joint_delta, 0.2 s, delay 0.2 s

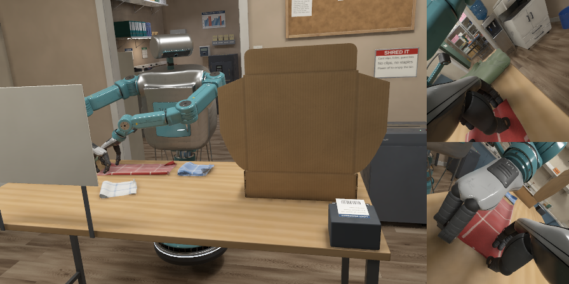R joints 80 40 -82 70 115 -65 -73, 549 -193 14, 1 3 -100, -2 100 3, 23, tips 16 28 123, 20 63 124, 4 68 124. L joints 80 -8 -89 66 78 -49 -12, 451 -198 15, 0 -1 -100, -10 99 -1, 32, tips 14 -22 124, 21 -69 125, 4 -71 125. Torso joints 257. Base. Camera 1882 725 536, -93 -27 -27, -26 96 -7

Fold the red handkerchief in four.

R485494509488515502480477t501517496i500492498m500493498 L491506497501499505495468t504471492i499518495m500510497 B500500500
